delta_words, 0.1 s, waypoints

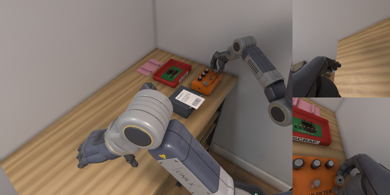R 323 623 783, 1 100 0, -27 0 96, 23, tips 15 28 124, 24 67 125, 6 66 125, -10 41 58, -22 41 52. L -123 420 212, 0 100 0, 96 0 -27, 96, tips 15 12 123, 21 -106 124, 4 -106 125, -13 -107 122, -28 -104 102. Base. Camera 697, -6 71 70, 100 9 0

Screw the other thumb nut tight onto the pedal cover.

R right 1 ccw 21 close 1t500500500i500499500m500500500r500500502l501500502 L near 1 tipaway 0 B500499500
